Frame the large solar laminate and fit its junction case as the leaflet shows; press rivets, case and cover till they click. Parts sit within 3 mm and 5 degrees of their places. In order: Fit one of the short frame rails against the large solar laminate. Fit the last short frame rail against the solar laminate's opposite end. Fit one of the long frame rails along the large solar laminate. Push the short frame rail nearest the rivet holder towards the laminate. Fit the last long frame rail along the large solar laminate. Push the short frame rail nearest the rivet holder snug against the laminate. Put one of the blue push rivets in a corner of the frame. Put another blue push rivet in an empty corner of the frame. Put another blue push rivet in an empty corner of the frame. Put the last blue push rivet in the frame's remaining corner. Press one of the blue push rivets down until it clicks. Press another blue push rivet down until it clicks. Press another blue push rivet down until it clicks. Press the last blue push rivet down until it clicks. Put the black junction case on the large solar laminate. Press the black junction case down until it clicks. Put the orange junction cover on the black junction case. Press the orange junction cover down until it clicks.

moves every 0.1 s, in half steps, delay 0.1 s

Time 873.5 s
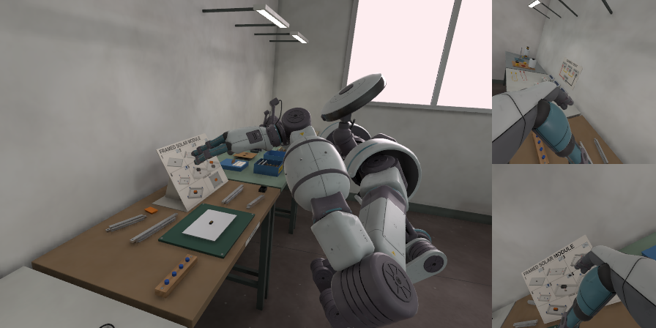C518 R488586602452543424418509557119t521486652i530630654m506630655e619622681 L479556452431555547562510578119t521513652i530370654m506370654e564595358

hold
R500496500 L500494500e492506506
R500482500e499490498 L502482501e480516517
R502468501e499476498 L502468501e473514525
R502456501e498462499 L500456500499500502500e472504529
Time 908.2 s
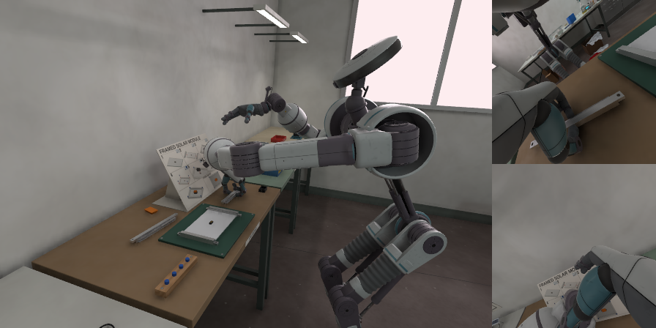C518 R488556602451543424418509557119t521486652i530630654m506630655e618594681 L490646576502600507405500531006t524462632i527425634m509446588e504570485

L501468498502498501500t501492498m500500496
L502462494502494501500i501507498m500500496
L500464485503484503500
L501468475507474504500m500500496e489482432
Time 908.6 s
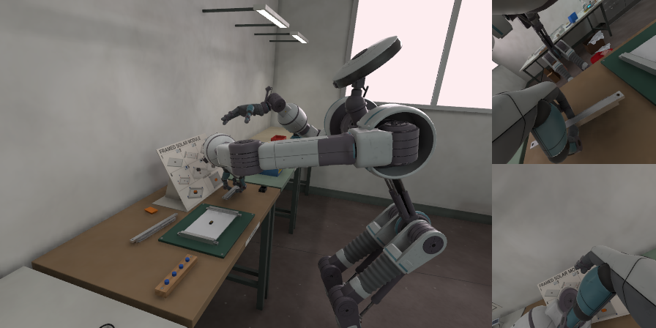C518 R488556602451543424418509557119t521486652i530630654m506630655e618594681 L490640575501600508404499529005t524461633i527425635m509446583e503568482

L500468466509468505500
L501466463508466507500
L503468463508466507500i502508496m500499498
L502468465511464505500
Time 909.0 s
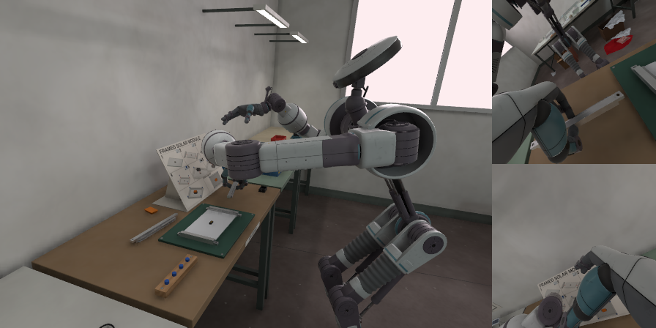C518 R488556602451543424418509557119t521486652i530630654m506630655e618594681 L490632568492599513400492503005t524461633i527425635m509446580e501564465

L500468465511464505500e506488410
L500468465509466505500e509482415
L502466465509466505500e512486418
L502468465511464505500e515486417
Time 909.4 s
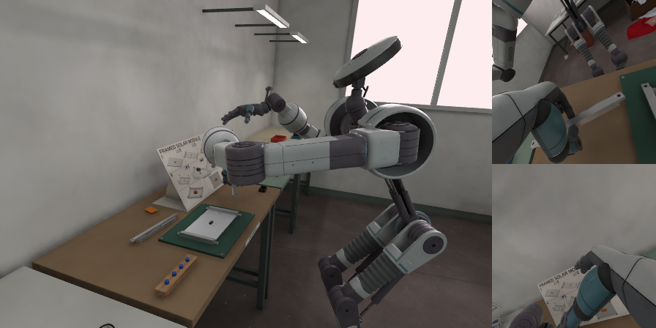C518 R488556602451543424418509557119t521486652i530630654m506630655e618594681 L489626562484597516403488479006t524461633i527425635m509445578e502561446

L502470465509464505500
L500474465509466505500
L500478466510466503500
L500484465510464501500
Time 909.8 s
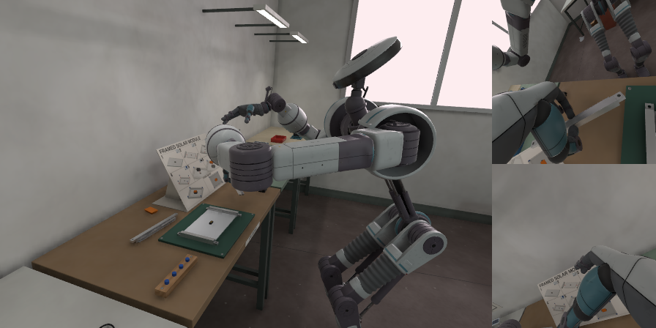C518 R488556602451543424418509557119t521486652i530630654m506630655e618594681 L489619553474595517414486450006t524461633i527425635m509445578e506558429

L500488465509464498500e527494433
L500492465509466497500e528494435
L502496465509466497500e529498438
L502500465510464495500e534506437
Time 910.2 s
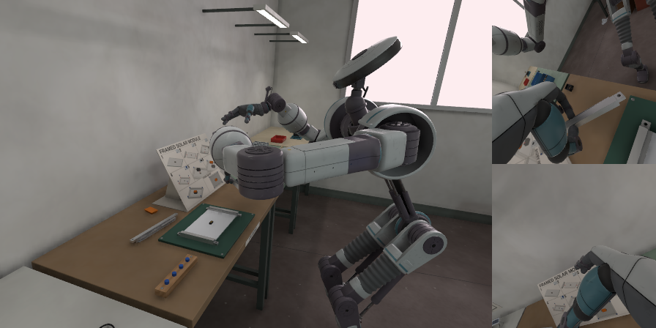C518 R488556602451543424418509557119t521486652i530630654m506630655e618594681 L489617546470594516431491428006t524461633i527425635m509445578e511557414

L500500465510464495500e535506440
L500500465510466495500e534500443
L502502465510466495500e533496447
L500498465510466495500e534496450
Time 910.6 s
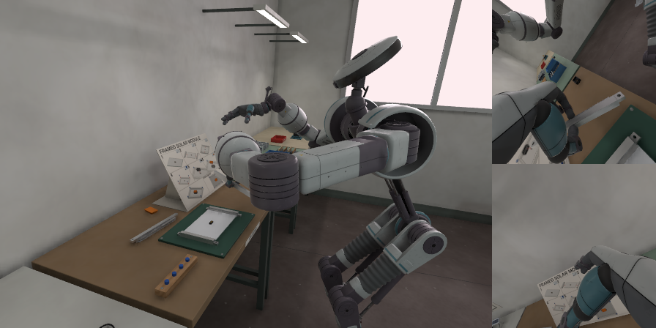C518 R488556602451543424418509557119t521486652i530630654m506630655e618594681 L489617538470594515453499412006t524461633i527425635m509445578e518557401

L500498465510466495500e535500452
L500500465509464497500e537504453
L500500465509464497500e536504457
L500500465510466495500
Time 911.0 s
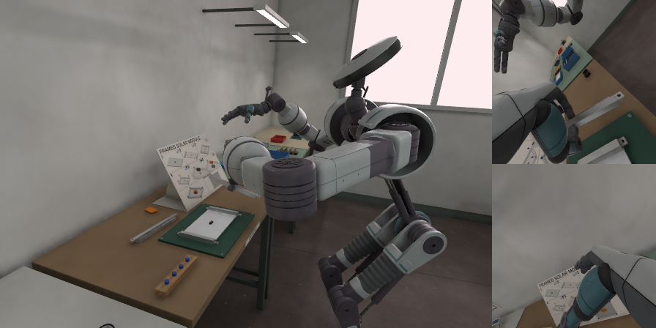C518 R488556602451543424418509557119t521486652i530630654m506630655e618594681 L489617531469594514475506403006t524461633i527425635m509445578e526557390

L500500465508466494500
L500500465507464496500
L502500465509464497500
L502500465510464495500
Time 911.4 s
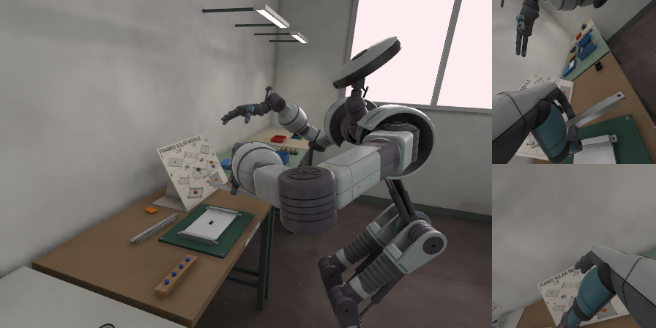C518 R488556602451543424418509557119t521486652i530630654m506630655e618594681 L489617522469594511506514401006t524461633i527425635m509445578e534559381

L500502465510466495500
L500506465507466496500
L500510465507464496500
L500514466507464496500
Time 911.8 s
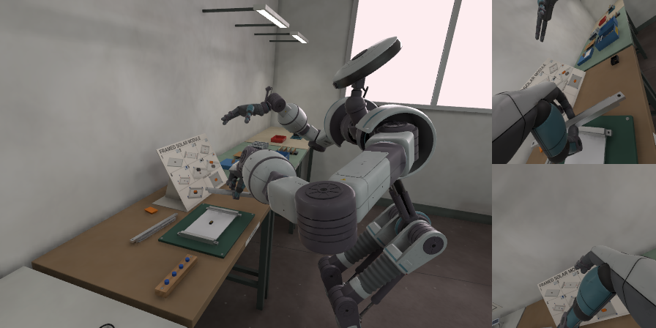C518 R488556602451543424418509557119t521486652i530630654m506630655e618594681 L489618514470595510532520407006t524461633i527425635m509445578e543565374

L500516466506464495500
L502520467505464497500e527526487
L500524466505464497500
L500524466505464497500
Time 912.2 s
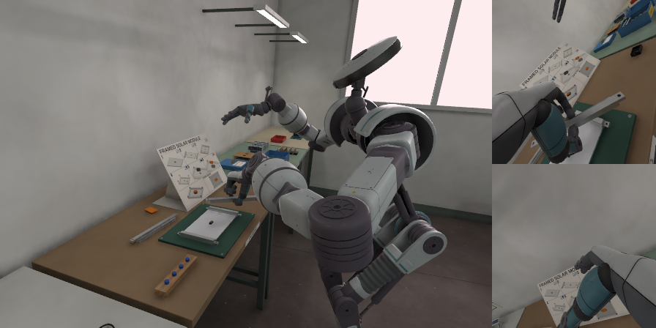C518 R488556602451543424418509557119t521486652i530630654m506630655e618594681 L489621506470595507557523421006t524461633i527425635m509445578e549572370

L500526465506462495500
L500526466506464495500
L500526466503464497500
L500526466503464497500e510522501
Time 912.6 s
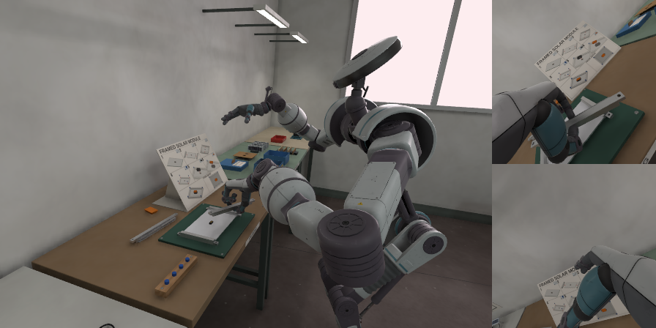C518 R488556602451543424418509557119t521486652i530630654m506630655e618594681 L488626500472596504575525438006t524461633i527425635m509445578e555578369

L499526468503464497500e505520504
L501524469504464495500
L502522473503470497500
L501522477502476499500
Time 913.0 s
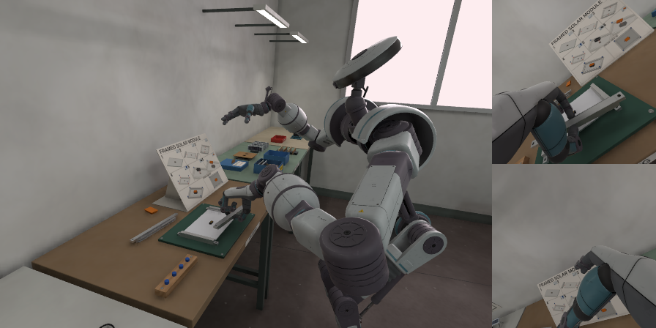C518 R488556602451543424418509557119t521486652i530630654m506630655e618594681 L488632492475597501589524462006t524461633i527425635m509445578e557583369

L500524485501484498500
L500526494t502493498i501508496
L500516500
hold
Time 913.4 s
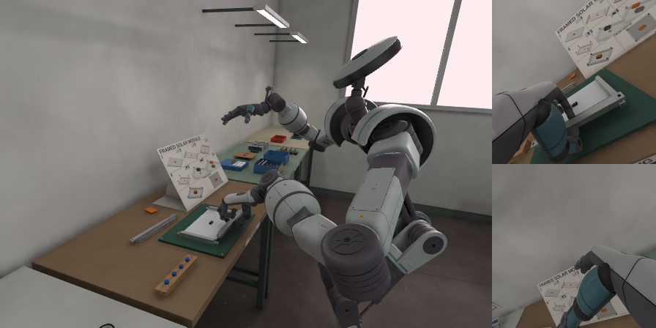C518 R488556602451543424418509557119t521486652i530630654m506630655e618594681 L488637488476597499594523474006t525461633i527426635m509445578e559587369

L500500500
hold
L500502500
L501508498
L501516496502502501500
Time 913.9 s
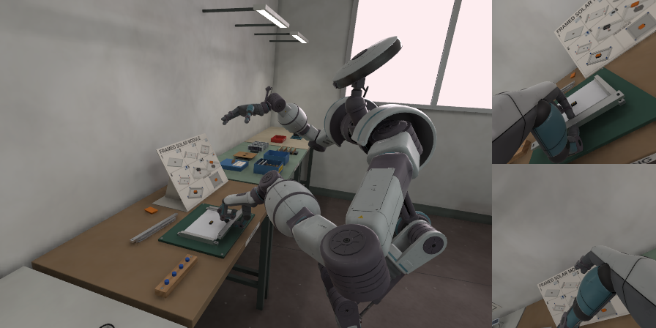C518 R488556602451543424418509557119t521486652i530630654m506630655e618594681 L488638489476597499594523474006t525462633i527426635m509445578e559588370

L501520496
L501520498
hold
hold
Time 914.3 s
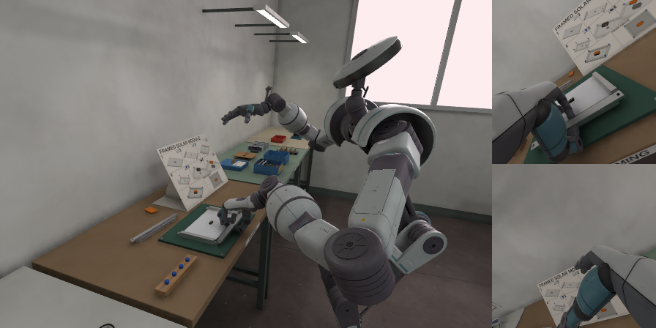C518 R488556602451543424418509557119t521486652i530630654m506630655e618594681 L489642488476597500593523473006t525462633i527426635m509445578e561589369

hold
hold
L500500500t500496499i500504498
Lt500499500i500501500
Lt500501500i500499500
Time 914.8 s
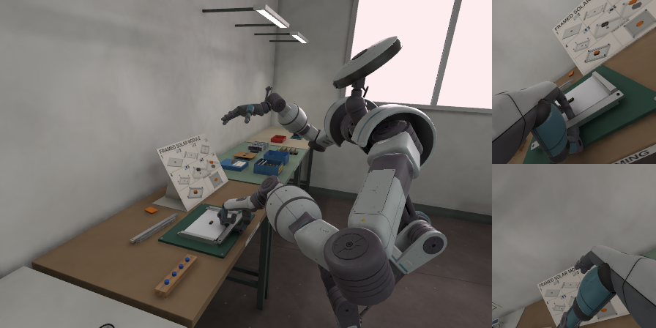C518 R488556602451543424418509557119t521486652i530630654m506630655e618594681 L489642488475597500593524473006t525462633i527426635m509445578e561589369

hold
Lt500501500i500499500
Lt500501500i500499500
Lt500505499i499495499m500500501
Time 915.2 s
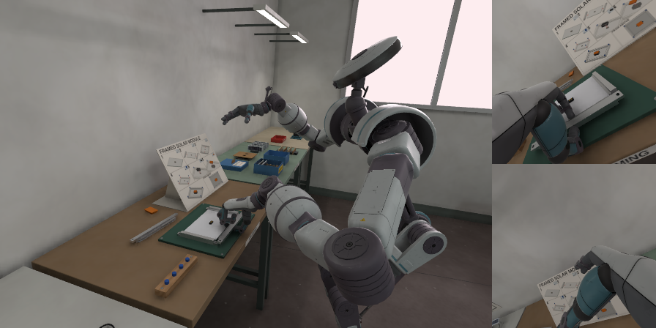C518 R488556602451543424418509557119t521486652i530630654m506630655e618594681 L489642488475597500593524473009t525464634i527424635m509445578e561589369

Lt500506500i499492500m500501507
Lt500504500i499494500m500502509
Lt499502500m500502509
L498502501m500500507
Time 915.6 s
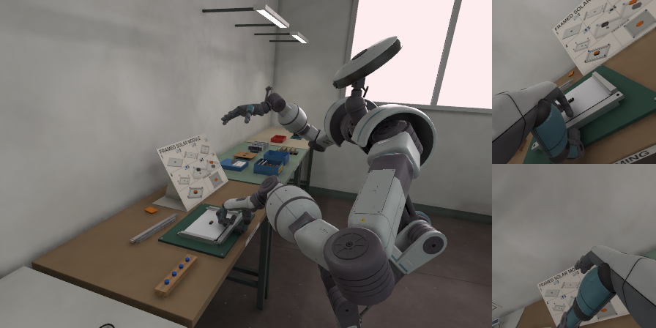C518 R488556602451543424418509557119t521486652i530630654m506630655e618594681 L489642488475597500593524473016t525468633i526417635m509446586e561589369

L491502503m500499505e491494503
L486500504
L484500504t500500501m500499502
L484502504
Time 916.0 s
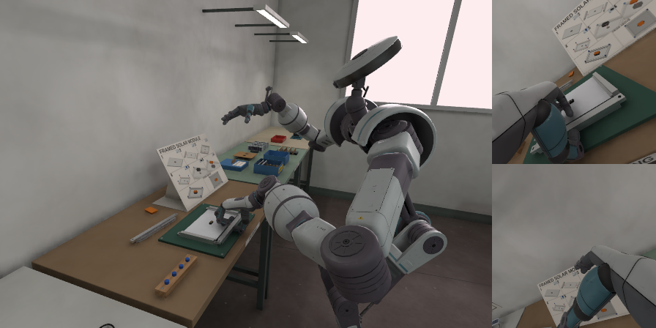C518 R488556602451543424418509557119t521486652i530630654m506630655e618594681 L487642489476597500593524473017t524469633i526417635m509446592e559588370

L484502506m500500501
L488502505
hold
hold
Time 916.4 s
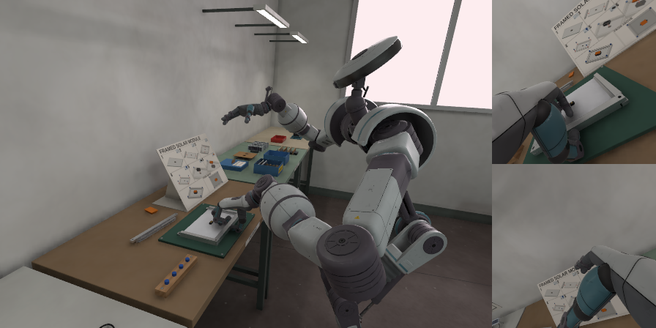C518 R488556602451543424418509557119t521486652i530630654m506630655e618594681 L484642490476597500593523473017t524469633i526417635m509446593e557589371

hold
L502490499t500497500i500502500
L503478497t500497499m500500499
L501468496500504500500t501495498i501505498m500500496
L499466498498512499500t501492497i501507497
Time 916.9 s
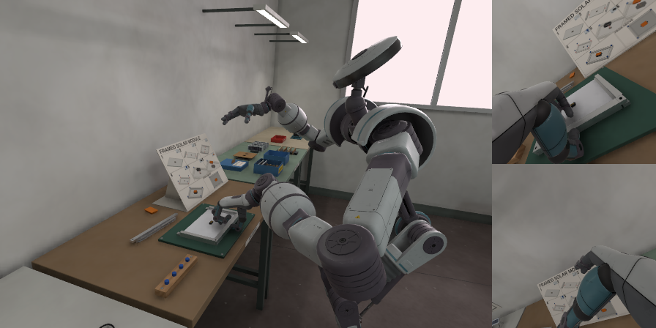C518 R488556602451543424418509557119t521486652i530630654m506630655e618594681 L484640489476597500593523473015t524467633i526418635m509446593e557588371

L492470493496520499500t501493498i501507498m500500496
L485478487496528499500t499502502i499497502m500500503
L482482484496534499500m500500503e516452474
L482484484494536500500t499505502e514450475
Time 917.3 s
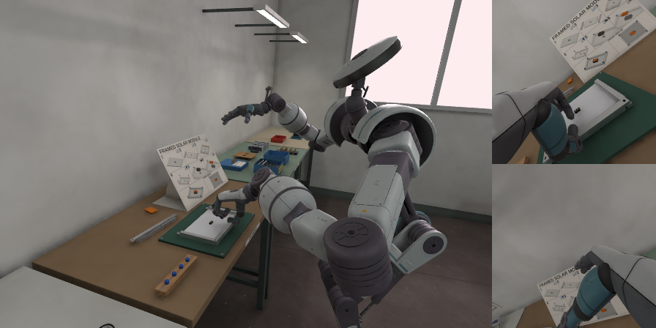C518 R488556602451543424418509557119t521486652i530630654m506630655e618594681 L483633488476597500589522459005t525460631i527424633m509446589e559581367

L481484486494536500500m500500502
L479486485494536498500i500499500
L480490483494536498500m500500501
L480492483494536500500
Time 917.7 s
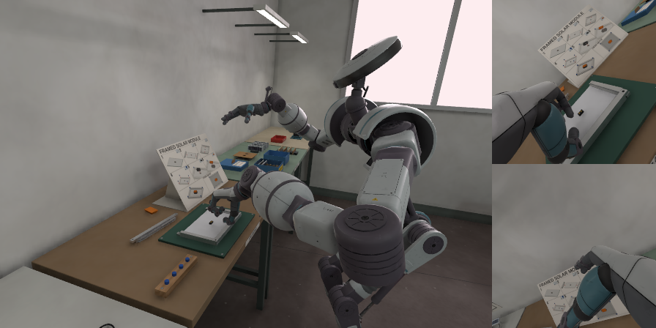C518 R488556602451543424418509557119t521486652i530630654m506630655e618594681 L479630485477597501574519436012t524465633i526419635m509446593e561572363

L480496483494536500500
L477496485493534502500
L477498485493534502500
L479500485491534502500e484472506
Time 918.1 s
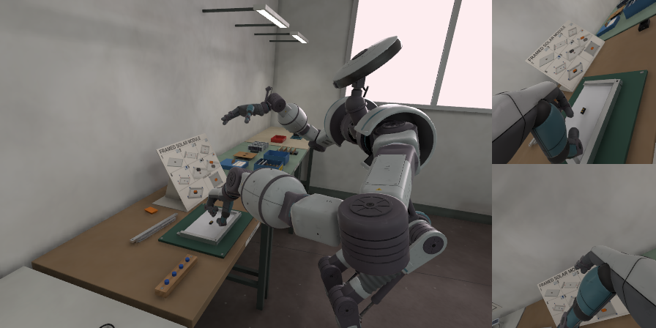C518 R488556602451543424418509557119t521486652i530630654m506630655e618594681 L474629481477597502554515417013t524465633i526418635m509446593e561565362

L477500485492534500500
L477500485492534500500
L480502483492534498500
L480502483493534496500
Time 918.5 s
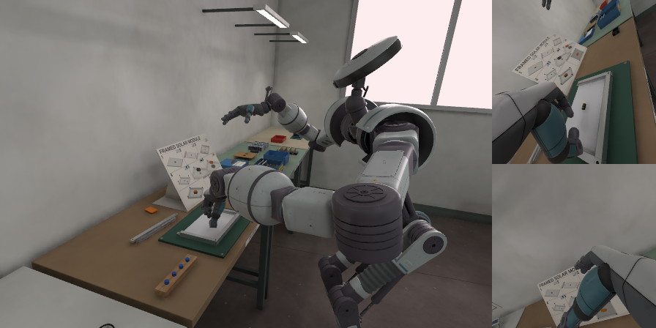C518 R488556602451543424418509557119t521486652i530630654m506630655e618594681 L470629478477597502531509405013t524465633i526418635m509446593e557561363

L477502485496534493500
L477504487497534489500
L477504485498534487500e463506526
L479506487500534485500e460504530
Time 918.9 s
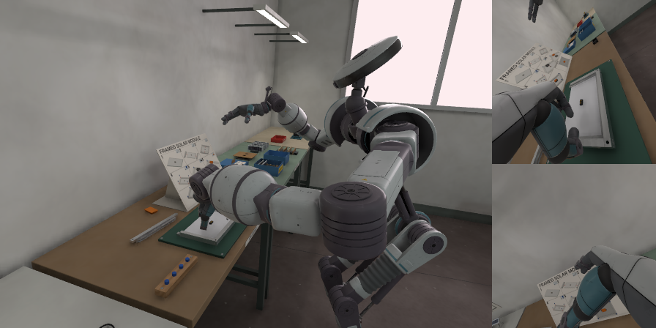C518 R488556602451543424418509557119t521486652i530630654m506630655e618594681 L466630475482598504505505400013t524465633i526418635m509446593e551562367

L479504487501532484500
L479504487501530484500
L481506488500526485500
L486508492499522489500
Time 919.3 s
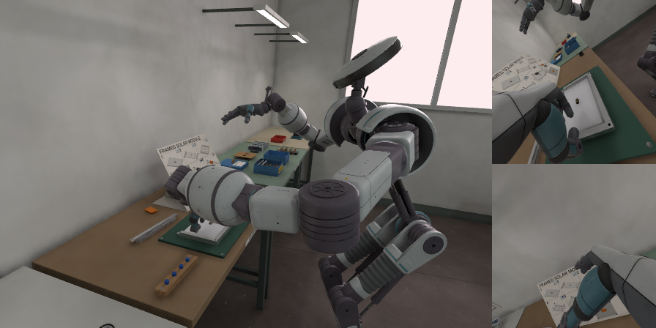C518 R488556602451543424419509557119t521486652i530630654m506630655e618594681 L462630472495600508481507402013t524465633i526418635m509446593e542564374

L493516496498512493500
L497522497497504497500
L500516500
L500506500500500500500
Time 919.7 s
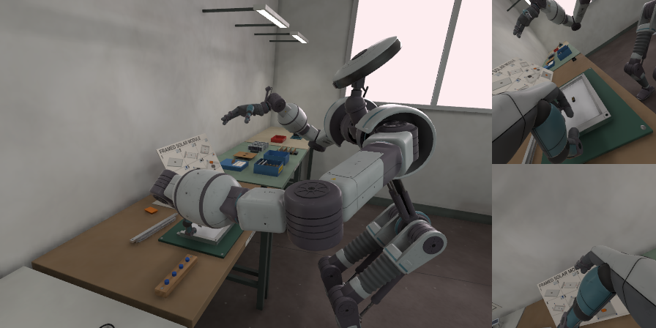C518 R488556602451543424418509557119t521486652i530630654m506630655e618594681 L460633471502600508472508404013t524465633i526418635m509446593e538567379

hold
hold
L500512500
L498524499
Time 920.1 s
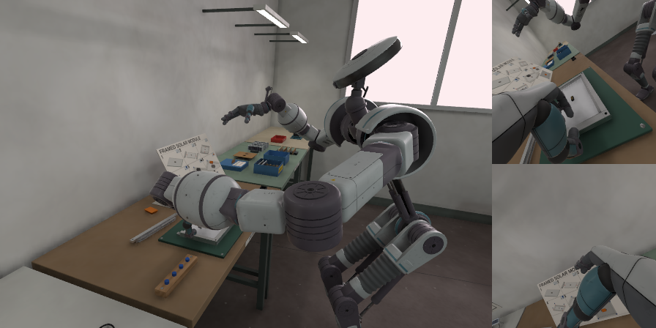C518 R488556602451543424418509557119t521486652i530630654m506630655e618594681 L460635471502600508471508405013t524465633i526418635m509446593e538567380

L498528499e499508504
L500522500e499502502
L502512501
hold
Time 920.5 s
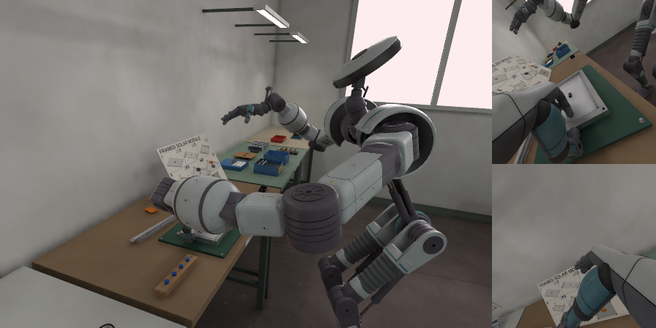C518 R488556602451543424418509557119t521486652i530630654m506630655e618594681 L460639471502600508471508405013t524465633i526418635m509446593e537569380

L500500500
hold
Lt500498500i500502500
Lt500495500i500505500
hold
Li501505500
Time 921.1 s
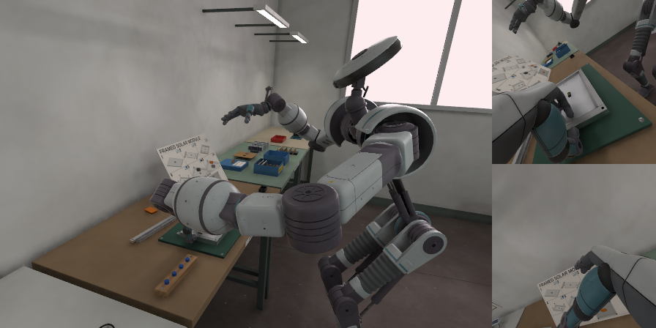C518 R488556602451543424418509557119t521486652i530630654m506630655e618594681 L460640471502600508471508405010t524463633i526420635m509446593e537569380

Li501505500
Li500505500
Lt500498500i500505500
Lt500496500i500505500
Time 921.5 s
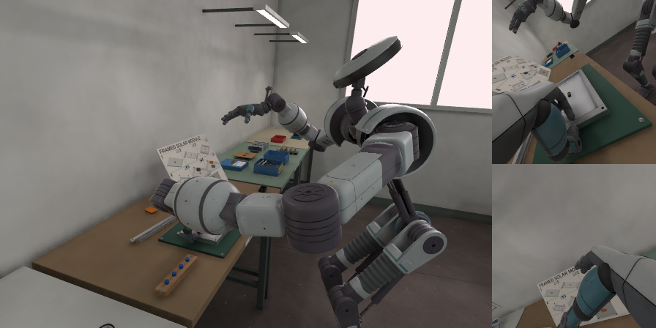C518 R488556602451543424418509557119t521486652i530630654m506630655e618594681 L460640471502600508471508405004t524460633i527426635m509446593e537569380

Li501505500
Lt501500500i500501500
L500502500t501498498i501502498m500500499
Lt501496497i501504497m500500496
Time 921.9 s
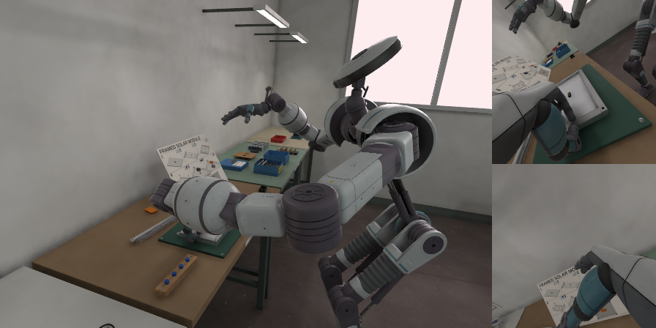C518 R488556602451543424418509557119t521486652i530630654m506630655e618594681 L460640471502600508471508405000t524459634i527430636m509446593e537569380

Lt501494497i501505497
L499500498m500500496
L497498497i501506498m500500496
Lm500500496
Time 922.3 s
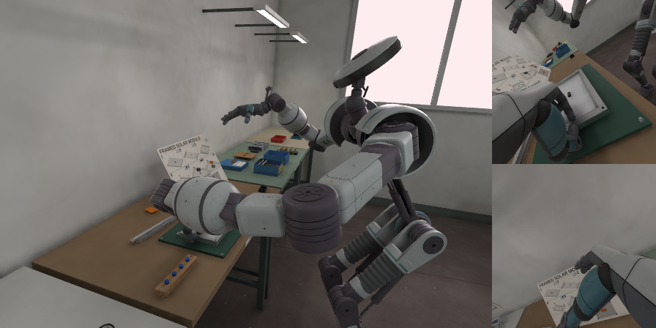C518 R488556602451543424418509557119t521486652i530630654m506630655e618594681 L460640471502600508471508405001t524459633i527430635m509446589e537569380

Li501506497m500500496
hold
Lm500500496
Lt500495498i500504497m500500498
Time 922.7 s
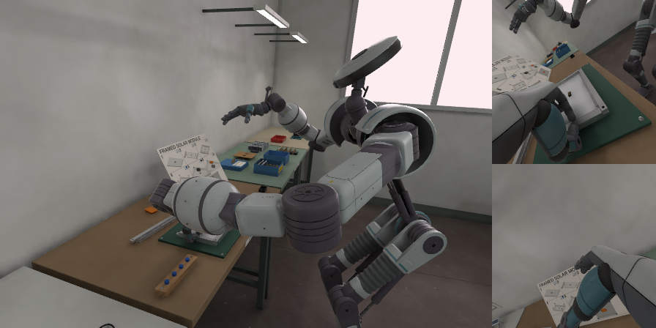C518 R488556602451543424418509557119t521486652i530630654m506630655e618594681 L459640471502600508471508405001t524459633i528430636m509446584e537569380

Lt500498499i500501499m500500501
Lt500501500i501500500
Li500499500
Lt500502500
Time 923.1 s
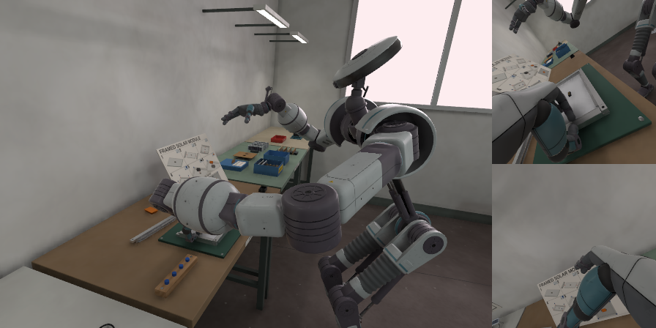C518 R488556602451543424418509557119t521486652i530630654m506630655e618594681 L459640471502600508471508405001t524459633i527430636m509446584e537569380

Lt500503500i499495500m500500503
Lt500506500i499492500m500500505
Lt500508501i499490500m500500506
Lt500505500m500500505
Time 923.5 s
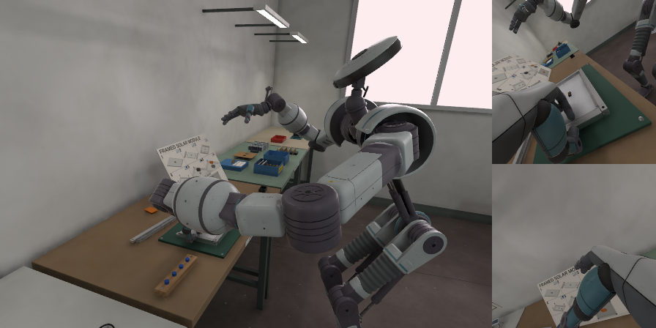C518 R488556602451543424418509557119t521486652i530630654m506630655e618594681 L459640471502600508471508405006t524462633i527425636m509446587e537569380

Lt500501500m500500504
L501498498t500498500
L501490498
L500480500
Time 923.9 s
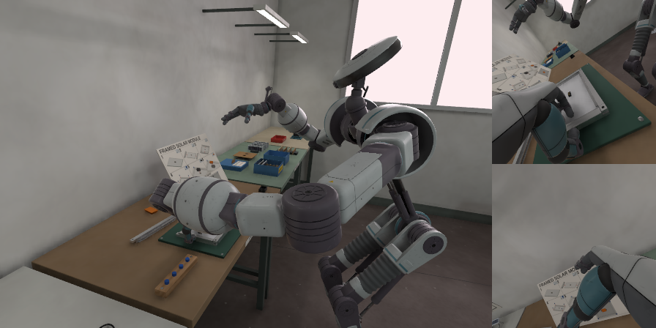C518 R488556602451543424418509557119t521486652i530630654m506630655e618594681 L459639470502600508471508405013t524466634i526418636m509446593e537569380

L500476500
L500476500
L500484500
hold
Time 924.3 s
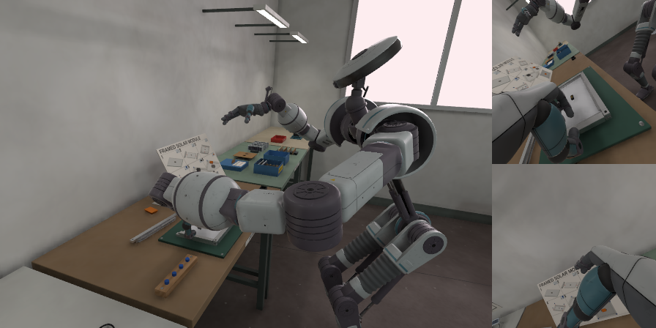C518 R488556602451543424418509557119t521486652i530630654m506630655e618594681 L460635470502600508471508405013t524465634i526418636m509446593e537567380

hold
L495496503499494504500t500502500i499498500
L490492505500488506500
L486490506499484510500
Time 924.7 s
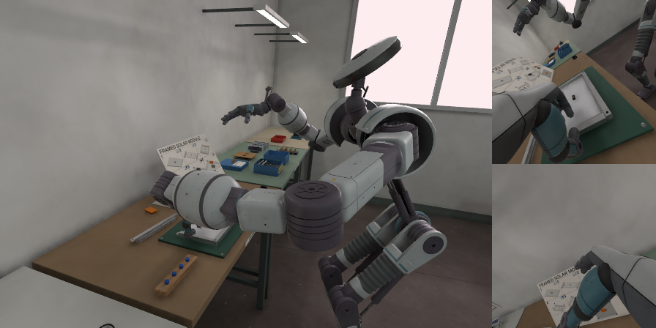C518 R488556602451543424418509557119t521486652i530630654m506630655e618594681 L459634471501600508473508404013t524465634i526418636m509446593e538567379

L483488507498480514500e513484483
L478484512499474516500e516482482
L475484513499470518500e518484481
L473484513499468518500e515484484
